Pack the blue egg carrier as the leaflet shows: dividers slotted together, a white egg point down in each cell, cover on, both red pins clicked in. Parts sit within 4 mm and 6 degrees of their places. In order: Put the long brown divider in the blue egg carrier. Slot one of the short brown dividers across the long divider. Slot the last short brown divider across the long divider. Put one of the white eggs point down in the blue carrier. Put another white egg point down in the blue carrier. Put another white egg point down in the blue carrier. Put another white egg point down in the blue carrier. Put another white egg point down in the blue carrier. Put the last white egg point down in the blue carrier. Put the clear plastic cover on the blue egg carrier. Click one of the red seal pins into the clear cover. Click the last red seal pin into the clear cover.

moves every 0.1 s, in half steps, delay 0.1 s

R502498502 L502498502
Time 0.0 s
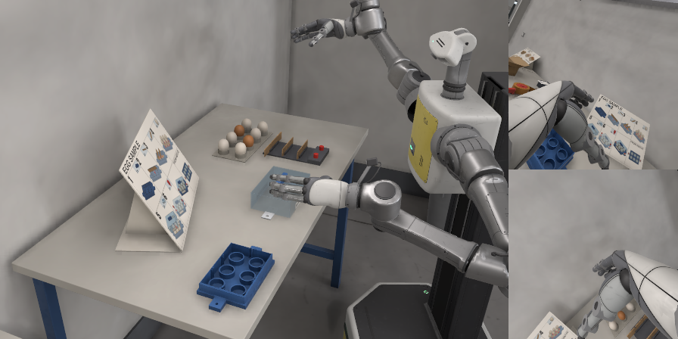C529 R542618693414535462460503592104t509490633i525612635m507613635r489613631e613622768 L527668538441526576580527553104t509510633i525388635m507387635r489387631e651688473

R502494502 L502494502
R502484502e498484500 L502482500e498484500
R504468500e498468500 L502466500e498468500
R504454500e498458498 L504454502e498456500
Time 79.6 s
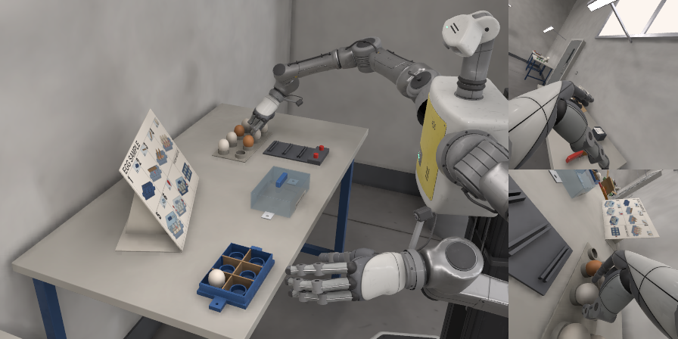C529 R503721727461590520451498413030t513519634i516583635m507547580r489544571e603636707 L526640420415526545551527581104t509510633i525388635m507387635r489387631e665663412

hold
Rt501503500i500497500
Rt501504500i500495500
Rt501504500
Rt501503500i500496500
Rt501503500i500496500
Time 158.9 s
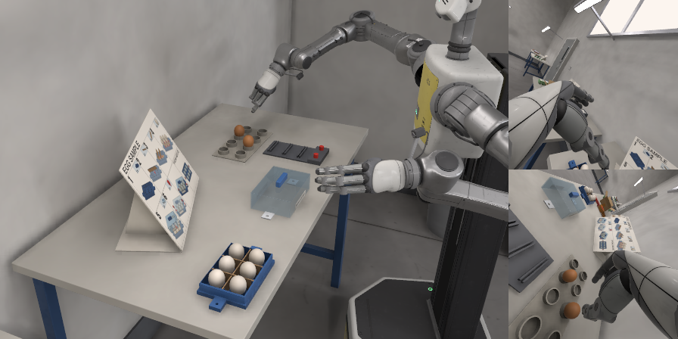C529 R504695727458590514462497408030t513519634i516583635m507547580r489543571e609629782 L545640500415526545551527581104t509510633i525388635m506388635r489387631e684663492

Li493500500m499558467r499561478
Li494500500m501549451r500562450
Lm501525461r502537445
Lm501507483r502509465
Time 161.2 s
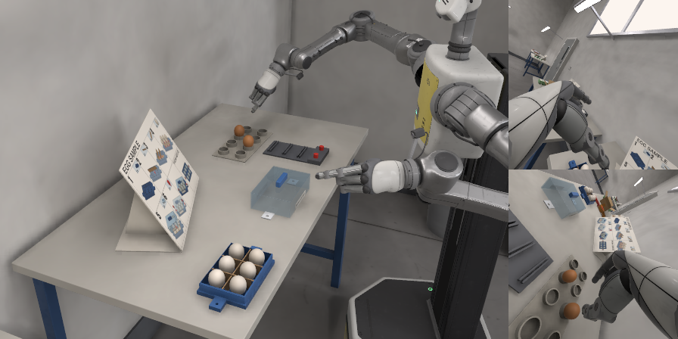C529 R504695727458590514462497408030t513519634i516583635m507547580r489543571e609629782 L544640501415527545552528581071t509509633i517390635m507453580r489457572e682663491

L421522537481510492500t502490500i500511500
L411524546477510490500t502491500i500511500e403470466
L410524550475510490500t502491500i500510500e397458468
L414526553473512490500t502490500i500510500
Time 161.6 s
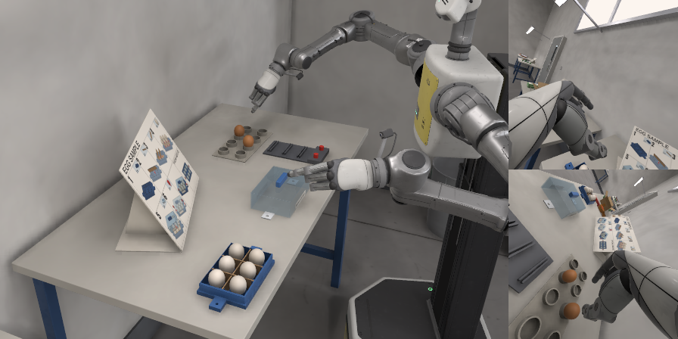C529 R504695727458590514462497408030t513519634i516583635m507547580r489543571e609629782 L527646508420538546559535573049t511495634i516407635m507453580r489457572e665660484

L417528559473512488500t502490500i500510500
L419528563473514488500t502491500i500511500
L421530567471514488500t502491500i500511500
L427532568469514487500t501493500i500505500
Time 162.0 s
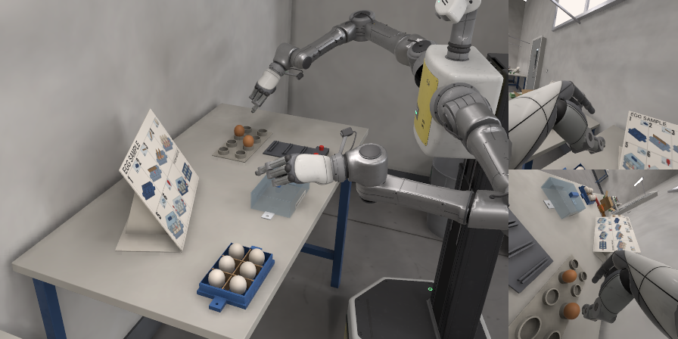C529 R504695727458590514462497408030t513519634i516583635m507547580r489543571e609629782 L509653520428553545568543559031t513483634i516420635m507453580r489457572e643651480

L436532570469514487500t501492500i499505500
L446530571469514487500t500499500i500502500
L454530572469514487500t500491498i501514497m500500499r500500498
L462532575469514487500t500499500i500502500m500499500r500499500
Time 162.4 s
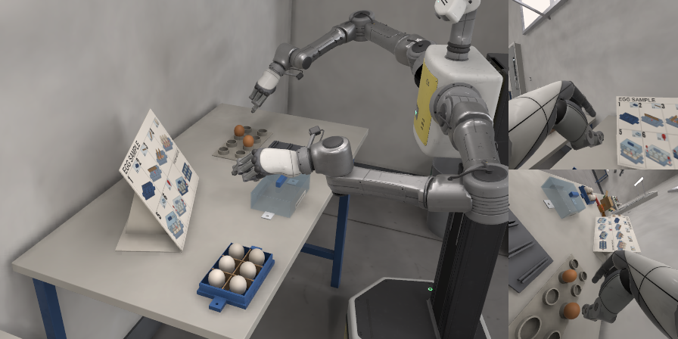C529 R504695727458590514462497408030t513519634i516583635m507547580r489543571e609629782 L494661535438569538578547542019t514475634i516427636m507453580r489457572e622641482

L468534579469516487500t501497500m500500501
L477534582471516486500t500491498i501506498m500500499r500500499
L485534586471516486500t500498500i499498500m500501500r500501500
L495534587469516487500e425512534
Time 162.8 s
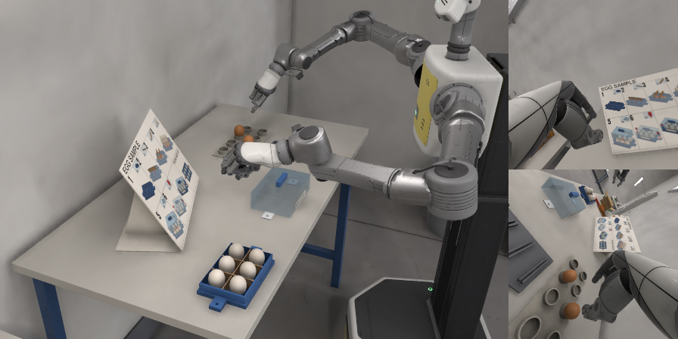C529 R504695727458590514462497408030t513519634i516583635m507547580r489543571e609629782 L487669550449582527586547522011t515470633i517432635m507453580r489456571e605643487

L503532586469516487500i499494501m500500501r500500501
L513532585469514489500
L519536587469514487500i500499500
L528536590471514486500
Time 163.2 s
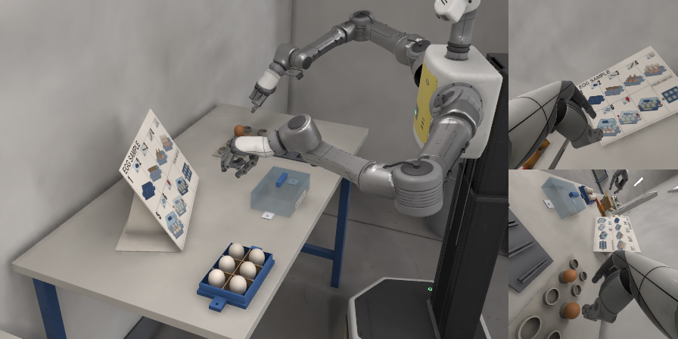C529 R504695727458590514462497408030t513519634i516583635m507547580r489543571e609629782 L487677568459590512591541502013t515470634i516429635m507453580r489457571e590646494

L536534591471516486500e432514552
L546534591471516486500e433512558
L552534590471514488500e433516564
L557536588471514488500e435520568
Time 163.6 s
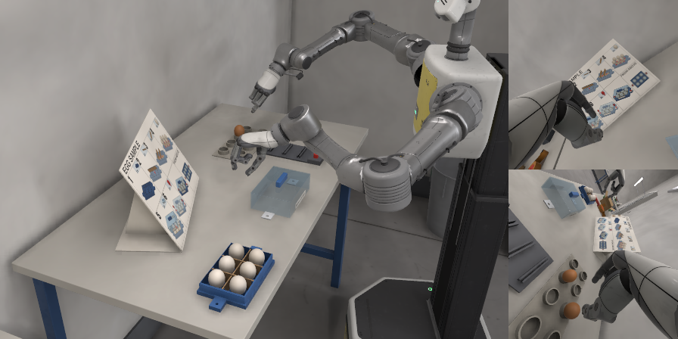C529 R504695727458590514462497408030t513519634i516583635m507547580r489543571e609628782 L494686586468595495594531484013t515470634i516429635m507453581r489457571e576650505

L561536585473514488500e436518576
L565534583475512488500
L569534581475512488500
L571538576475512488500
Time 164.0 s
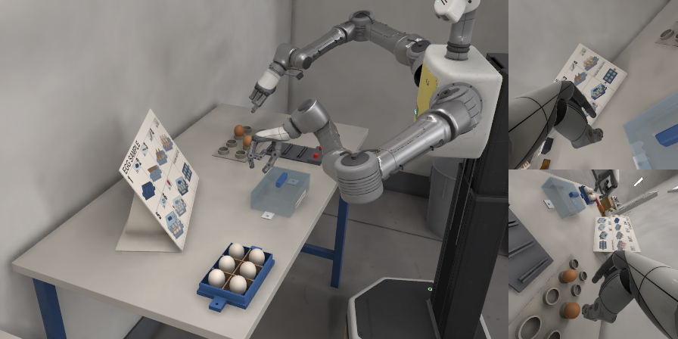C529 R504695727458590514462497408030t513519634i516583635m507547580r489543571e610629782 L507694604475594479594519470013t515470634i516429635m507453581r489457571e563654520

L570540570477510490500
L561538557483508491500e466520577
L548534542487506493500
L528526524
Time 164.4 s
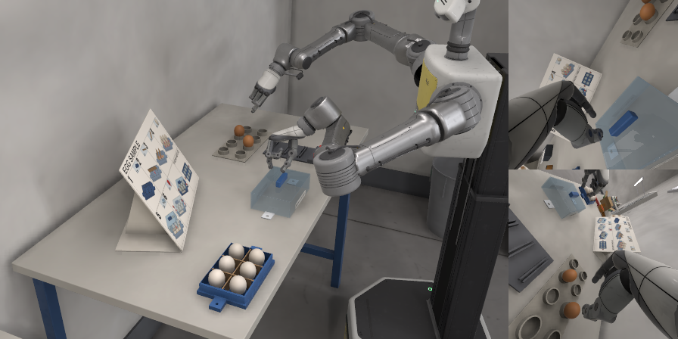C529 R504695728458590514462496408030t513519634i516583635m507547580r489543571e610628782 L521702619479591466592506461013t515470634i516429635m507453581r489457571e554659537

L513520509498502498500
L504510500
hold
hold
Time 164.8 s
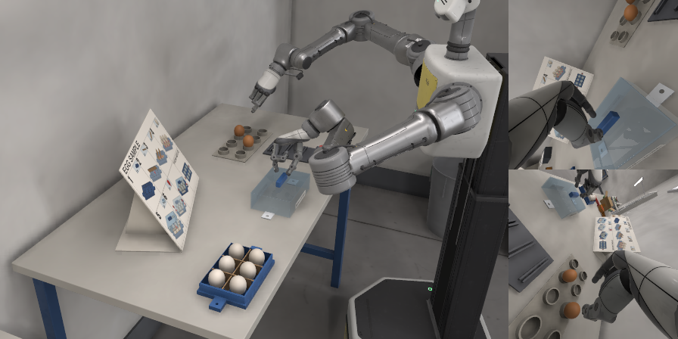C529 R504695727458590514462496408030t513519634i516583635m507547580r489543571e610628782 L525706622480591463591503459013t515470634i516429635m507453581r489457571e552662542

hold
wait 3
L503498494
hold
L502500496
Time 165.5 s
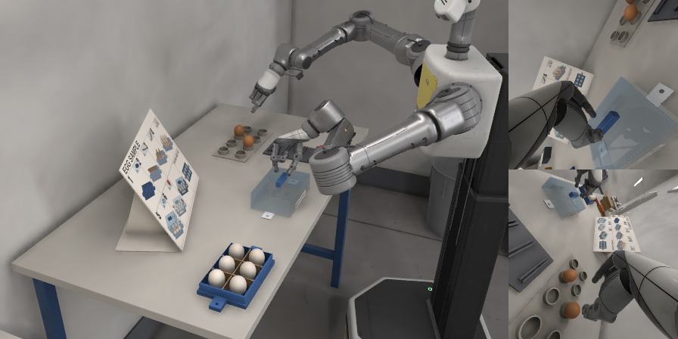C529 R504695727458590514462496408030t513519634i516583635m507547580r489543571e610628782 L525706622480591463591503459013t515470634i516429635m507453581r489457571e553662541

hold
hold
L500512500500498500500
L500524500
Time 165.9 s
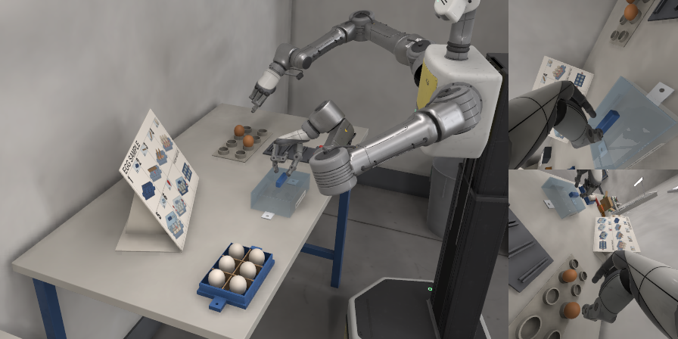C529 R504695727458590514462496408030t513519634i516583635m507547580r489543571e610628782 L525707622480591463591503459013t515470634i516429635m507453581r489457571e553662541

L500530498
L502526498500500500500
L502518498
L502510498
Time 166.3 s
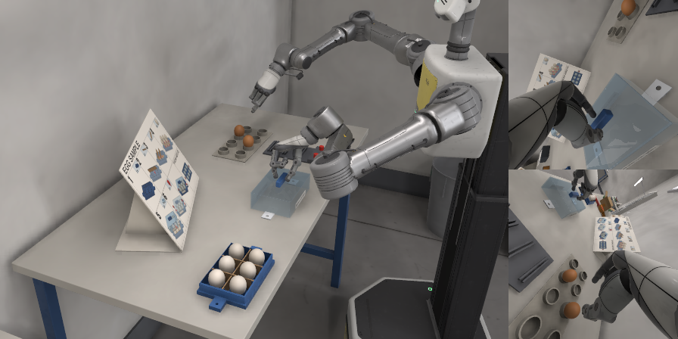C529 R504695727458590514462496408030t513519634i516583635m507547580r489543571e610628782 L524712622481591462591503460013t515470634i516429635m507453581r489457571e554666541

L502504498
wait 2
Lt500499500
Lt501496500i500503500
hold
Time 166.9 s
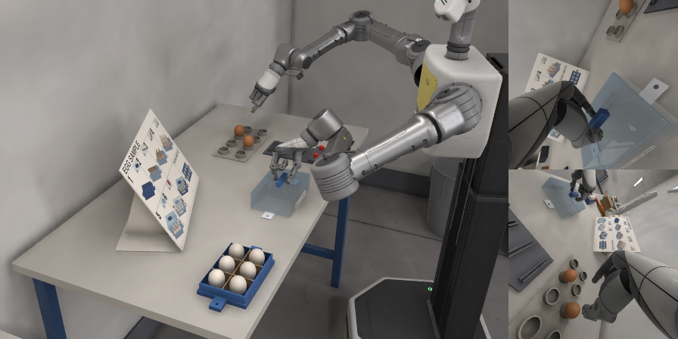C529 R504695727458590514462496408030t513519634i516583635m507547580r489543571e610628782 L524714622480591463591503460013t515470634i516429635m507453581r489457571e554667541

Lt500496500i500504500
Lt500497500i500504500
Lt500497500i500504500
Lt500497500i500504500
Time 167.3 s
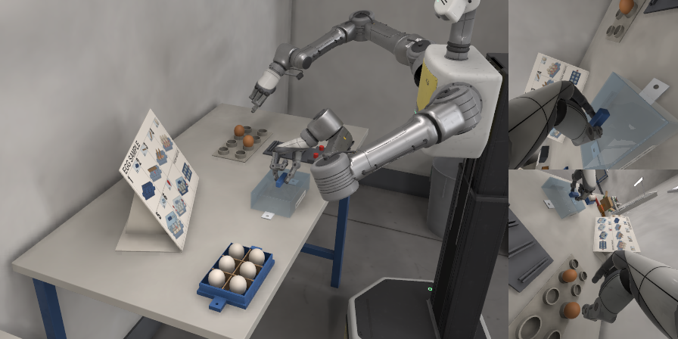C529 R504695727458590514462496408030t513519634i516583635m507547580r489543571e610628782 L524714622480591463591503460006t516465634i517433635m507453580r489457571e554667541

Lt500501500i500502500
Lt501489496i502511496m500500498r500500499
L502500498t502476491i504523490m500500496r500500497
Lt504467485i506531484
Lt504468486m500500497r500500497
L502496498t503468486i506530485m500500497r500500497
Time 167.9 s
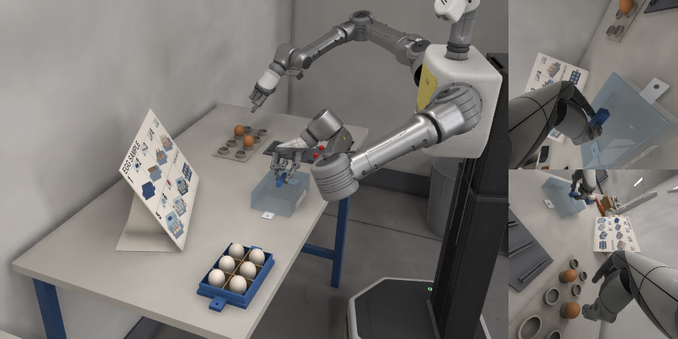C529 R504695727458590514462496408030t513519634i516583635m507547580r489543571e610628782 L524714622480591463591503460002t516463633i517437635m507453577r489457569e554667541

L502482498t504468486m500500497r500500497
L500464498t504468486m500500497r500500497
L491440491t504468486m500500497r500499497e490458495
L480422480t504468486m500500497r500499497
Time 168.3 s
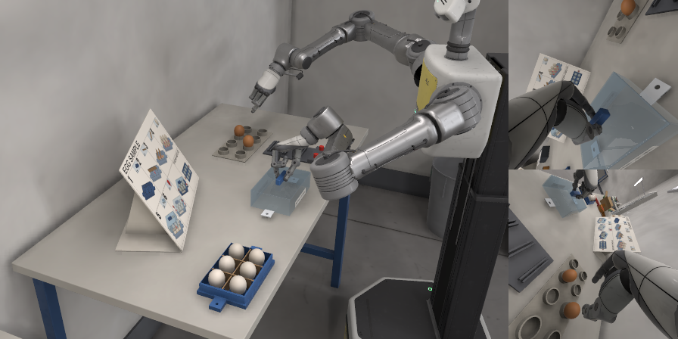C529 R504695727458590514462496408030t513519634i516583635m507547580r489543571e610628782 L524711622480591463591503460002t516462634i517437635m507453574r489457565e554665541

L463420461t504469486m500500497r500499497
L449430446t504469485m500500497
L442448429t504469486m500499497r500499498
L441462417t504469486r500498499
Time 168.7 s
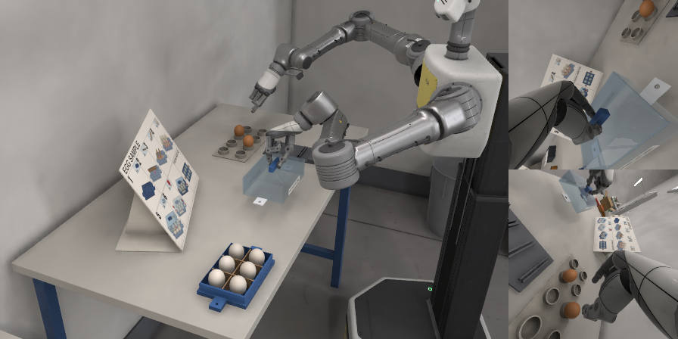C529 R504695728458590514462496408030t513519634i516583635m507547580r489543571e610628782 L516696615481591463591503460001t517462633i517437635m507453570r489455562e554654534

L446478408t503469486e540464428
L454488404t504469486e546468428
L461494399t504469486e550474432
L467496396500498500500t504469486
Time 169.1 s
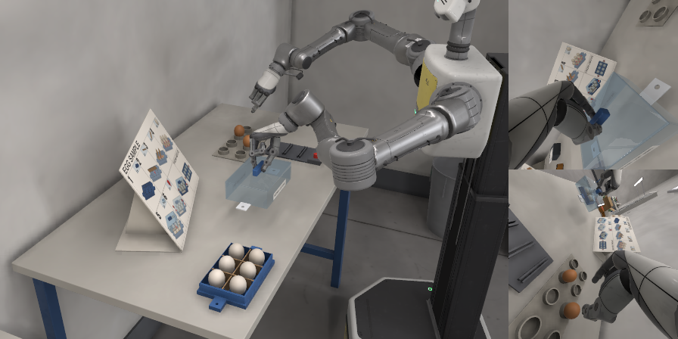C529 R504695727458590514462496408030t513519634i516583635m507547580r489543571e610628782 L504691596481591462591503460002t517462633i517437635m507452568r489453561e562645519

L475496394t504469486
L479496393t504469486
L485498391t504469486
L489498391t504469486e560472451
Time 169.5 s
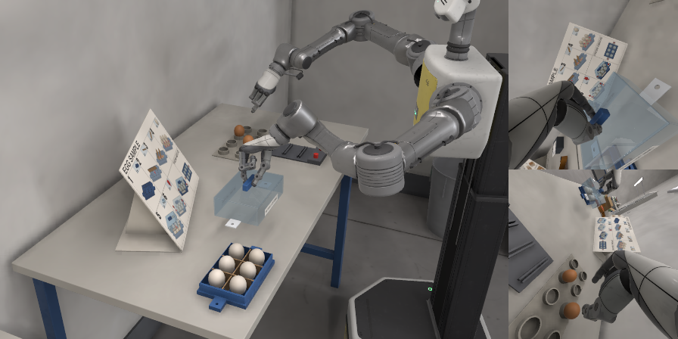C529 R504695727458590514462496408030t513519634i516583635m507547580r489543571e610629782 L498690574481591462592502460002t517462633i517437635m507452568r489453561e575641505

L491498390t504469486e560468455
L493496392t504469486e559470463
L495500392t504469486e557474467
L493502394498500500500t504469486e552476472
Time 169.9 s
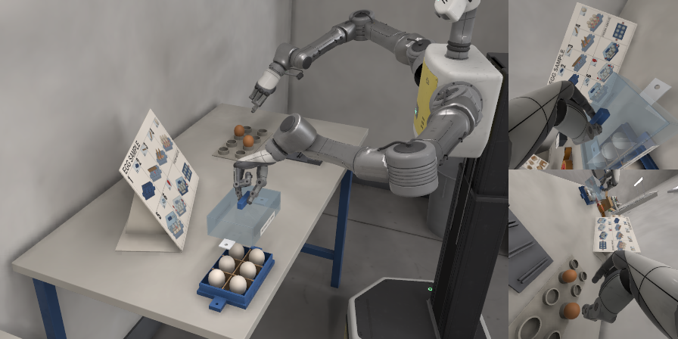C529 R504695727458590514462497408030t513519634i516583635m507547580r489543571e610628782 L495691550481591462592502460002t517462633i517437635m507452568r489453561e589634494

L491508394t504469486e542480478
L492520400t504469486e531490485
L494532422t504469486e519504490
L494540448t504469486e508514495
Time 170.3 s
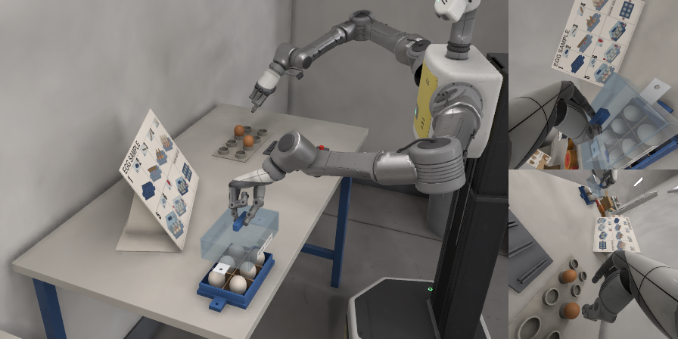C529 R504695727458590514462497408030t513519634i516583635m507547580r489543571e609628782 L493693528481590461592502460002t517462633i517437635m507452568r489453561e599629489

L498532474t504469486e498512500
L501518492t504469486e494512502
L502506502t504469486
Lt504469486
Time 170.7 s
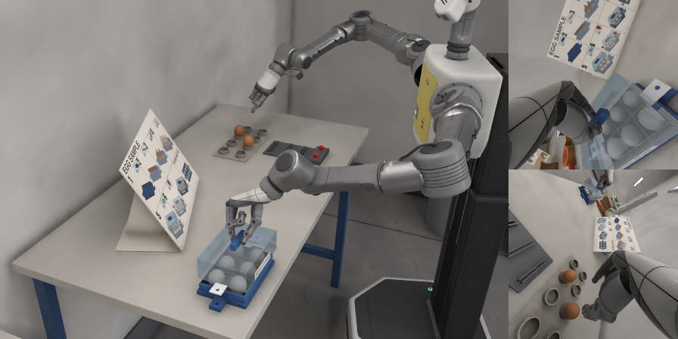C529 R504695727458590514462497408030t513519634i516583635m507547580r489543571e609628782 L492701520481590461592502460002t517462633i517437635m507452568r489453561e600631489

Lt504469486
Lt504469486
Lt504469486
Lt504469486
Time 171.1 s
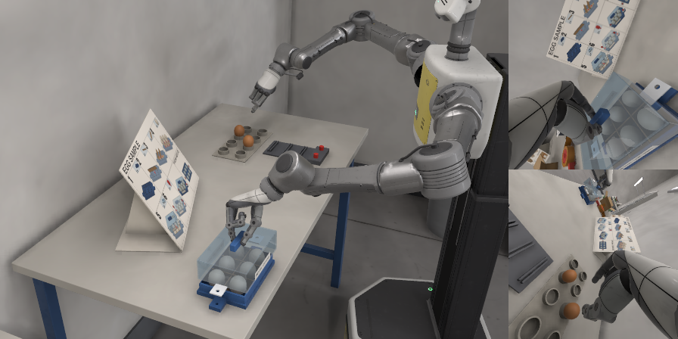C529 R504695727458590514462497408030t513519634i516583635m507547580r489543571e609629782 L492701521481590461592502460002t517462633i517437635m507452568r489453561e600632489

Lt504469486
Lt504469486
Lt504469486
Lt504469486
L504496502t504469486
L504496504t504469486
Lt504469486
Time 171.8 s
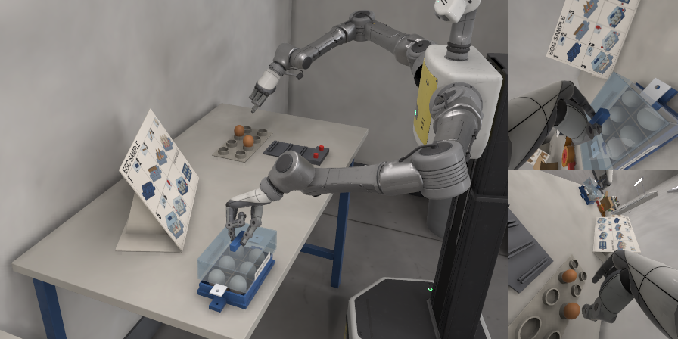C529 R504695727458590514462497408030t513519634i516583635m507547580r489543571e610629782 L492701521481590461592502460002t517462633i517437635m507452568r489453561e600632489

Lt504469486
Lt504469486
Lt504469486
L496500502500500498500t504469486
L488508505500500494500t504469486
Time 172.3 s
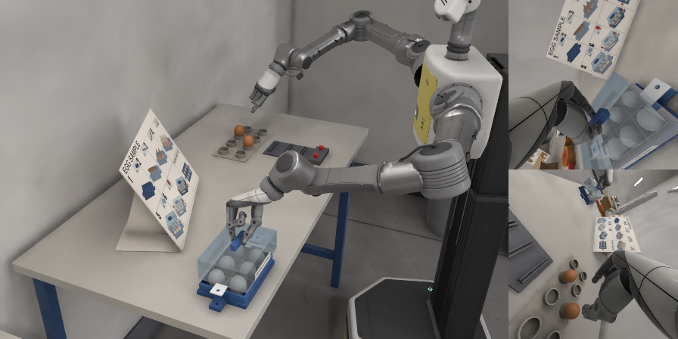C529 R504695727458590514462497408030t513519634i516583635m507547580r489543571e610629782 L492701521481590461592502460002t517462633i517437635m507452568r489453561e600632489

L487512507499498492500t504469486
L492512505t504469486
L500510502t504469486
L506506500t504469486
